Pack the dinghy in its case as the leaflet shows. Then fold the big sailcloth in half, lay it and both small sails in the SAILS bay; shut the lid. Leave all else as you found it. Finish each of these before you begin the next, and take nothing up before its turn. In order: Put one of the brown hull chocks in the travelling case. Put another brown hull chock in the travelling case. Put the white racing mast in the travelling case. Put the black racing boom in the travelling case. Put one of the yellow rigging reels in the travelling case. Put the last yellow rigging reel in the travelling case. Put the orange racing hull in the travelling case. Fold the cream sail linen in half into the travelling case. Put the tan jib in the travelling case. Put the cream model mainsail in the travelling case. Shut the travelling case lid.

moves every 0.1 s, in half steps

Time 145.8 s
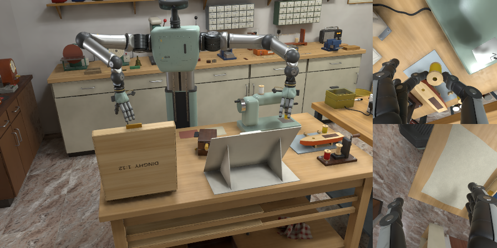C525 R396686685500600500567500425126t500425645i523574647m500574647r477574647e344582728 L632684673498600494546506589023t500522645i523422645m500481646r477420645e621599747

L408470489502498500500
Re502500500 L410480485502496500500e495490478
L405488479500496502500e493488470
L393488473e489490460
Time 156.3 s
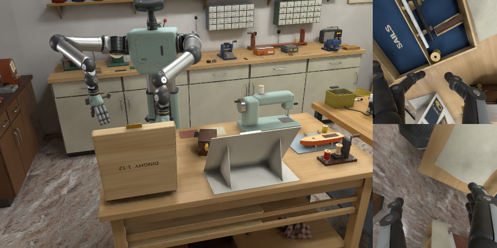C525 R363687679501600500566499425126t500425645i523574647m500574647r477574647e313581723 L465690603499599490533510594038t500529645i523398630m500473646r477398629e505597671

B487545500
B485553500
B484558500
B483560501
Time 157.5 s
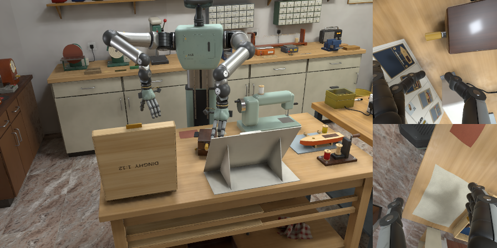C525 R434686694500600500567500425126t500425645i523574647m500574647r477574647e383582738 L537690618498599490533510594038t500529645i523398630m500473646r477398629e575597686

B497511500
hold
hold
hold
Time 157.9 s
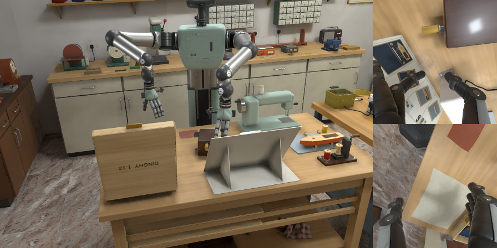C525 R436686695500600500566500425126t500425645i523574647m500574647r477574647e386582738 L539690618498599490533510594038t500529645i523398630m500473646r477398629e577597687

hold
hold
hold
hold
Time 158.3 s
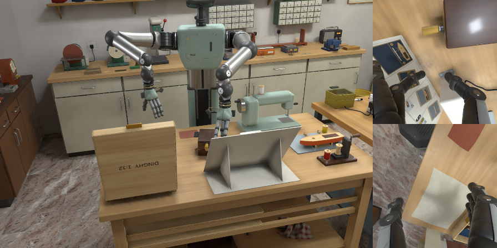C525 R437686695500600500566500425126t500425645i523574647m500574647r477574647e385582738 L539690619498599490533510594038t500529645i523398630m500473646r477398629e578597687

hold
hold
L506494506t500501500m500499500
L525476523500502500500t500503500m500497500
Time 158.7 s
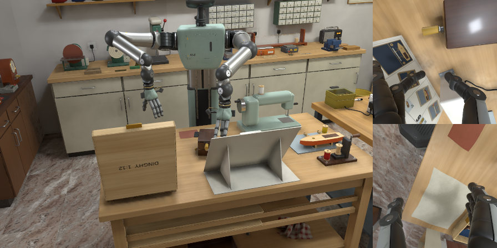C525 R436686695500600500567500425126t500425645i523574647m500574647r477574647e385582738 L539690619498599490533510594038t500529645i523398630m500473646r477398629e578597687

L547460545500504500500
L570468562500506500500
L580486572500506500500
L584496571502506500500
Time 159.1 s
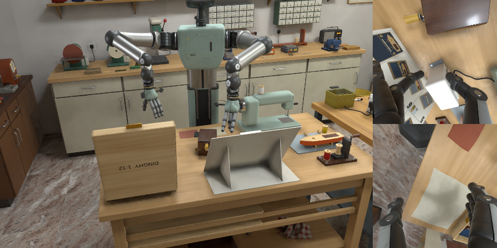C525 R437686695500600500567500425126t500425645i523574647m500574647r477574647e385582738 L553684631498599489536511593043t500531645i523398630m500470646r477398629e602592691

L586498569502508500500e595492537
L588500565502508500500e595490545
L592500563502508500500
L596498557502508500500
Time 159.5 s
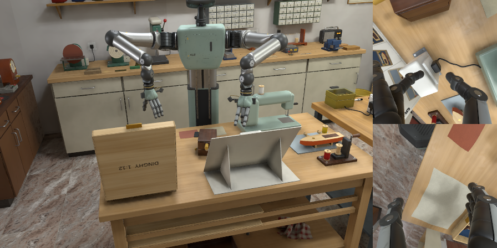C525 R437686695500600500567500425126t500425645i523574647m500574647r477574647e385582738 L569684644498599490541510591044t500532645i523398630m500470646r477398629e624591701

L598498553502508500500
L598500551502508500500
L598500549502508498500e564500562
L598498547502508498500e558498564
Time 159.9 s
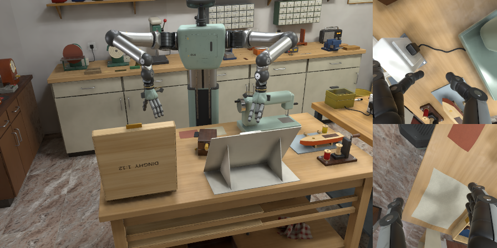C525 R437686695500600500567500425126t500425645i523574647m500574647r477574647e385582738 L594684657497600491547509588044t500532645i523398630m500470646r477398629e641591716

L598498547502508500500e556500570
L598498547502508500500
L601498543502508498500
L601498539500508498500
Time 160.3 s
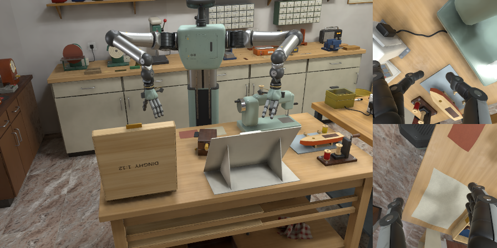C525 R437686695500600500566500425126t500425645i523574647m500574647r477574647e385582738 L616684667497600493553508584044t500532645i523398630m500470646r477398629e653592732

L603498537500506498500
L603498535502508498500
L603498533502508500500
L603498531500508500500
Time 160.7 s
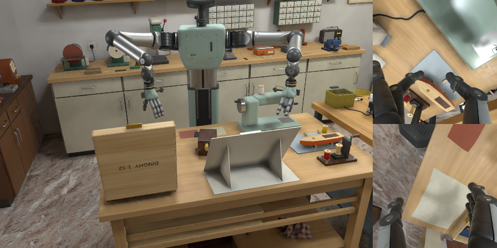C525 R437686695500600500567500425126t500425645i523574647m500574647r477574647e385582738 L638684674496600494558507581044t500532645i523398630m500470646r477398629e660595747

L605498531500508498500
L603500529502508498500
L605502525502508498500
L607504517500508498500
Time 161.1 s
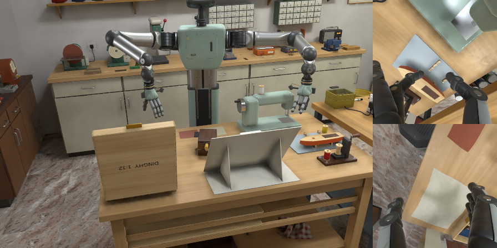C525 R437686695500600500567500425126t500425645i523574647m500574647r477574647e385582738 L662685680496600495563507577044t500532645i523398630m500470646r477398629e662597755

L604508513500508498500
L602512505502508498500e493492470
L600516499502508498500e486488448
L590528495500506498500
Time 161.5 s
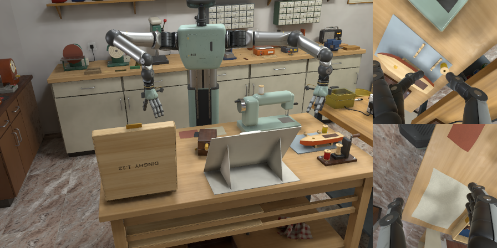C525 R437686695500600500567500425126t500425645i523574647m500574647r477574647e386582738 L685688681495600496568506573044t500532645i523398630m500470646r477398629e660596749

L570548500500504498500
L542560501
L516560501500502498500
L504538504
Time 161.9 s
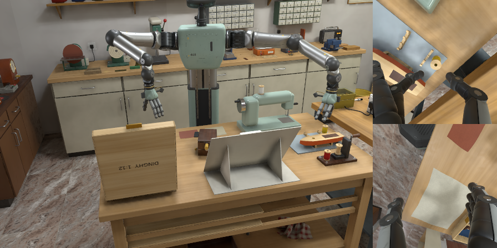C525 R437686695500600500567500425126t500425645i523574647m500574647r477574647e386582738 L696700681496600496570506571044t500532645i523398630m500470646r477398629e657600739

hold
L496498502
hold
hold
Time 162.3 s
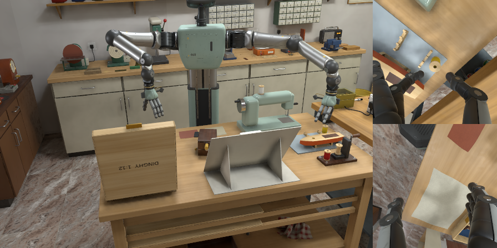C525 R437686695500600500567500425126t500425645i523574647m500574647r477574647e385582738 L696702681496600496570505571044t500532645i523398630m500470646r477398629e657601739

hold
L496496500
L494496498
L494496500
hold
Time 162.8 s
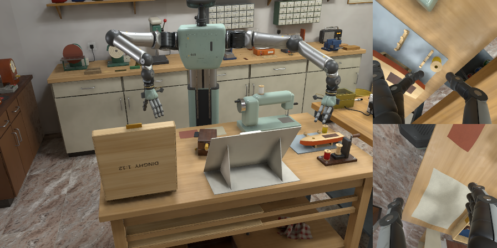C525 R437686695500600500567500425126t500425645i523574647m500574647r477574647e386582738 L696702681496600496570505571044t500532645i523398630m500470646r477398629e657601739

hold
L498520502500498502500
L498540500
L498542500
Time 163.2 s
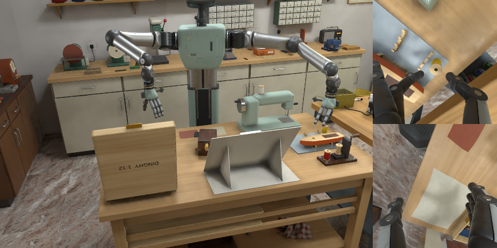C525 R437686695500600500566500425126t500425645i523574647m500574647r477574647e386582738 L696706680495600496569506572044t500532645i523398630m500470646r477398629e655603736

L500532502
L498528502
L498526504
L496516502
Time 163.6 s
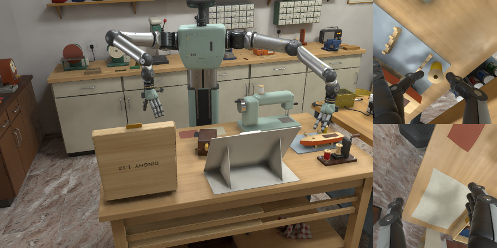C525 R437686695500600500567500425126t500425645i523574647m500574647r477574647e385582738 L696713680496600496569506572044t500532645i523398630m500470646r477398629e654607734

hold
hold
Lt500499500m500501500
Lt500495500m500504500
hold
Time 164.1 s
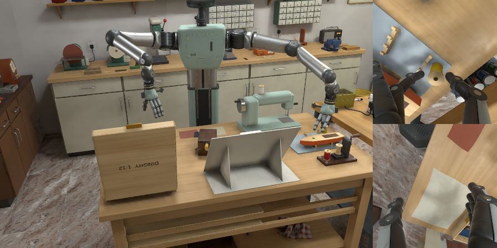C525 R437686695500600500567500425126t500425645i523574647m500574647r477574647e386582738 L696714680496600496569506572040t500530645i523398630m500472646r477398629e654608734

Lm500504500
Lt500495500m500504500
Lt500495500m500504500
Lm500504500
Lt500496500m500504500
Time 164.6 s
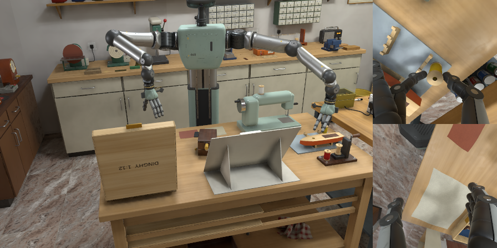C525 R437686695500600500567500425126t500425645i523574647m500574647r477574647e386582738 L696714680496600496569506572030t500525645i523398630m500476646r477398629e654608734

Lt500496500m500504500
Lt500496500m500504500
Lt500498499m500503499
Lt500495498i500502502m500509497r500504503
Lt500491497i500506505m500515495r500506505
Lt500490497i500507505m500515495r500506505
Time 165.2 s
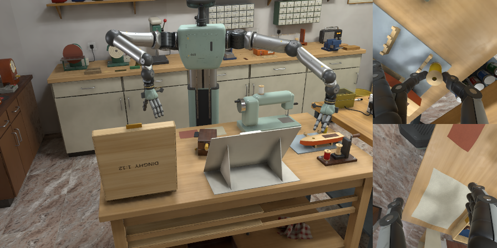C525 R437686695500600500567500425126t500425645i523574647m500574647r477574647e386582738 L696714680496600496569506572024t500522645i523400631m500480646r477401632e654608734

Lt500489497i500507505m500515495r500506505
Li500506505m500515495r500506505
Li500507504r500507505
Li500507504r500507504
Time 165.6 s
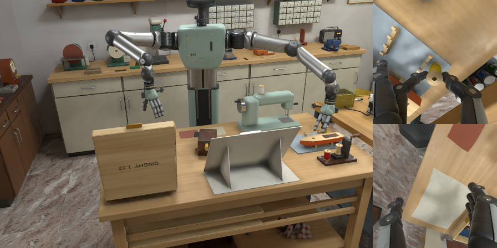C525 R437686695500600500567500425126t500425645i523574647m500574647r477574647e386582738 L696714680496600496569506572023t500521645i523407637m500480646r477407637e654608734

Li500504503r500507504
L498492504r500507504
L500470502i500497498r500507504
L500446502r500507504
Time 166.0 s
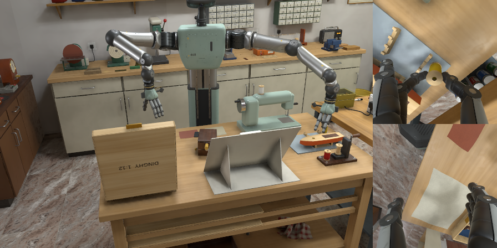C525 R437686695500600500567500425126t500425645i523574647m500574647r477574647e386582738 L696712680496600496569506572023t500521645i523412641m500480646r477416642e654606735

L498436502
L498434504
L498430502i500502501
L498426500
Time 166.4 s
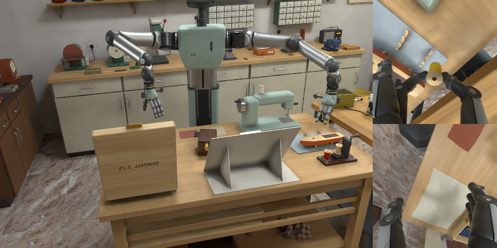C525 R437686695500600500566500425126t500425645i523574647m500574647r477574647e386582738 L696698681496600496569506572023t500521645i523412641m500480646r477421645e657600739

L498418500
L498410504i500502501
L498408504e500464504
L498414502i500503501e498464498
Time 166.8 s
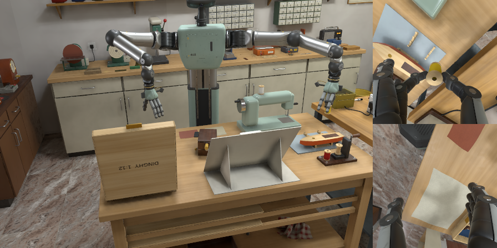C525 R437686695500600500567500425126t500425645i523574647m500574647r477574647e386582738 L696680680495600496569507572023t500521645i523415642m500480646r477421645e658593742

L498446502
L498482504i500503501
L498498502i500504502
Li500505502
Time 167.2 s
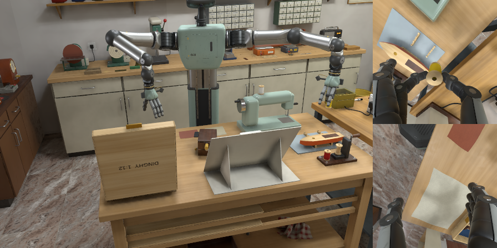C525 R437686695500600500566500425126t500425645i523574647m500574647r477574647e386582738 L696673680495600496569506572023t500521645i523418643m500480646r477421645e658591742

hold
B502496498
B506488493
L494496500500500498500 B510478488
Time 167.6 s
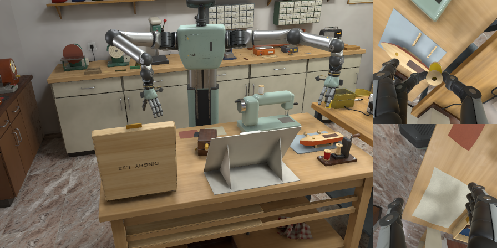C525 R436685695500600500566500425126t500425645i523574647m500574647r477574647e383582738 L695673679495600496569506572023t500521645i523423645m500480646r477421645e655591740

B514470484
L490492501 B517462480
B520455476
B523450473
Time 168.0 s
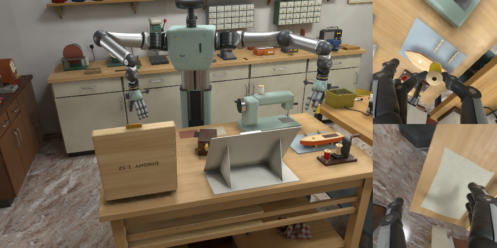C525 R415686694500600500562500421126t500425645i523574647m500574647r477574647e363582741 L673673664495600496573506568023t500521645i523423645m500480646r477421645e635591726

B525445470
B526441468
B526440467
B527439467
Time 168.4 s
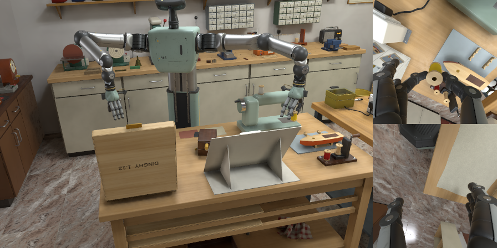C525 R375686695500600500553500415126t500425645i523574647m500574647r477574647e332582747 L628673638495600497580506560023t500521645i523423645m500480646r477421645e601591706

B527439467
B526440468
B524444470
B523448471
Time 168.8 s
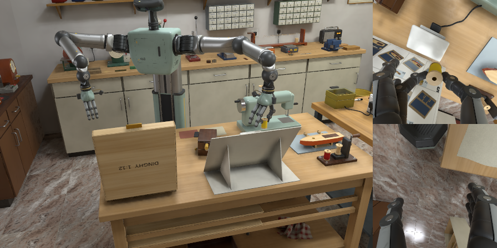C525 R339686701500600500545500411126t500425645i523574647m500574647r477574647e301582756 L585673619495600498585506552023t500521645i523423645m500480646r477421645e565591689

B521454474
B518460478
B515468483
B511476487
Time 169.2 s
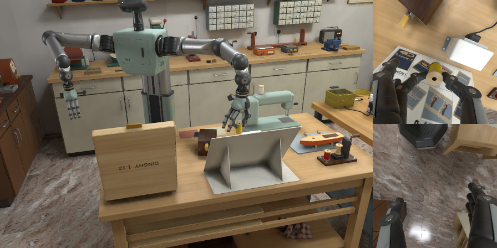C525 R314686707501600500538500408126t500425645i523574647m500574647r477574647e280582765 L554673608495600498589505545023t500521645i523423645m500480646r477421645e539591679

B507484491
B503492496
hold
hold
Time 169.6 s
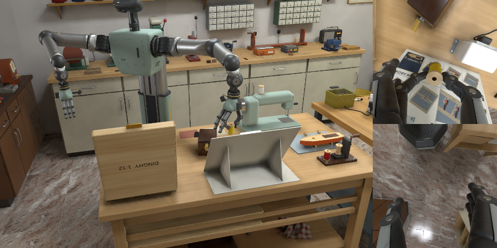C525 R308686709500600500537500407126t500425645i523574647m500574647r477574647e275582767 L547673606495600498590506544023t500521645i523423645m500480646r477421645e532591677

hold
hold
hold
hold
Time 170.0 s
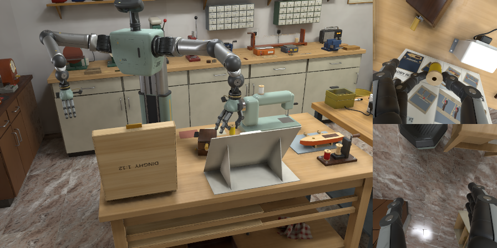C525 R309686708500600500537500407126t500425645i523574647m500574647r477574647e275582767 L547673606495600498590506544023t500521645i523423645m500480646r477421645e532591677

hold
hold
hold
L456504498500496500500
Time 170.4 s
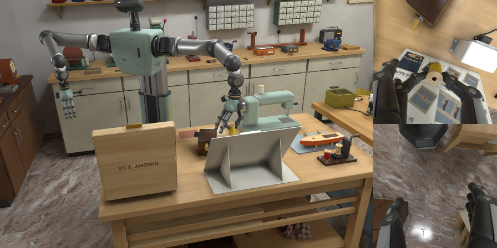C525 R309686708500600500537500407126t500425645i523574647m500574647r477574647e275582767 L547673606495600498590506544023t500521645i523423645m500480646r477421645e532591677

L412510495500492500500
L398510493500490500500
L398512493500490500500
L397514492498490501500
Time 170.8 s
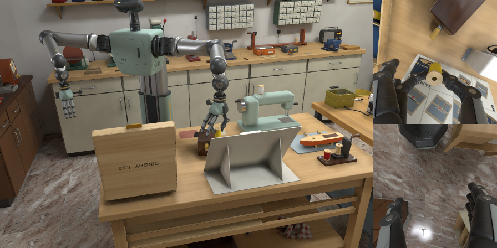C525 R308686708500600500537500407126t500425645i523574647m500574647r477574647e275582767 L530676604495600498587505550023t500521645i523423645m500480646r477421645e532592677

L400514493498490501500
L400512493501490502500
L400512493501490502500e465492467
L398514493501490502500e462492465
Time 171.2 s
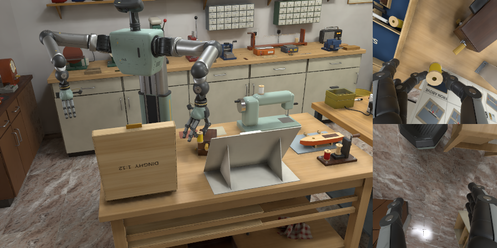C525 R309686708500600500537500407126t500425645i523574647m500574647r477574647e275582767 L507680602495600497583505556023t500521645i523423645m500480646r477421645e527591672

L400512493499492503500e461494466
L401514494498492501500e455498464
L400512493500490500500e447506459
L400514493501490502500e443504460
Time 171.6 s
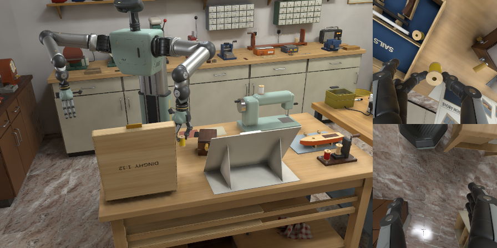C525 R308686709500600500537500407126t500425645i523574647m500574647r477574647e275582767 L482683599496600497578505563023t500521645i523423645m500480646r477421645e518591664

L400514493501490502500e439502462
L400512493500490500500
L400512493498490501500
L401514495498490501500
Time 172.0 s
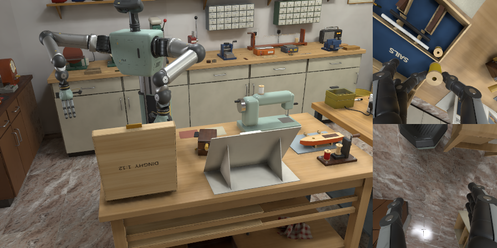C525 R308686708500600500537500407126t500425645i523574647m500574647r477574647e275582767 L460687597496600497572505569023t500521645i523423645m500480646r477421645e504592656

L400514493501490502500
L399514491501490502500
L400516493498490501500
L401514495498492501500
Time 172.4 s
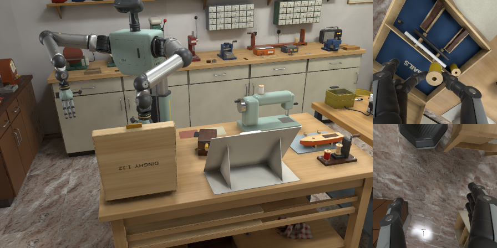C525 R308686708500600500537500407126t500425645i523574647m500574647r477574647e275582767 L441690594496600497567506574023t500521645i523423645m500480646r477421645e487596650

L403512494500492500500e400514482
L402514492500490500500e390512488
L402514492498490501500
L403518494498490501500
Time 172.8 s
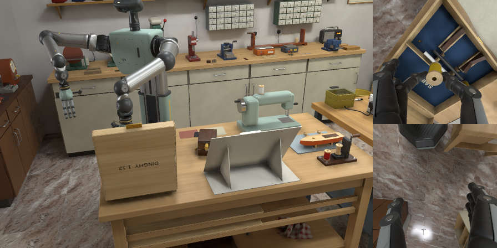C525 R308686708500600500537500407126t500425645i523574647m500574647r477574647e275582767 L418693592496600496562506578023t500521645i523423645m500480646r477421645e465599648

L407520494501490502500
L427532495500492500500
L451542496
L477530501498498501500
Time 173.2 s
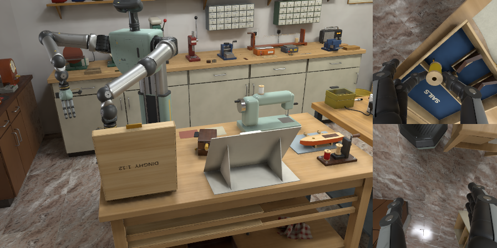C525 R308686709500600500537500407126t500425645i523574647m500574647r477574647e275582767 L400700590496600496557505582023t500521645i523423645m500480646r477421645e440607653

hold
hold
hold
hold
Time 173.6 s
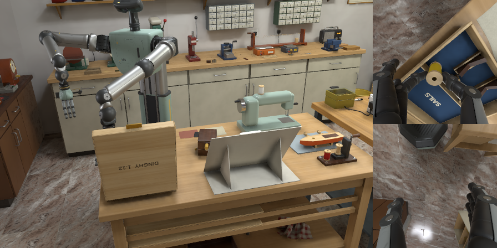C525 R308686709500600500537500407126t500425645i523574647m500574647r477574647e275582767 L398702590496600495556506582023t500521645i523423645m500480646r477421645e439608653

L501498504
L503504503
L504512500501498502500
L506512500501496502500
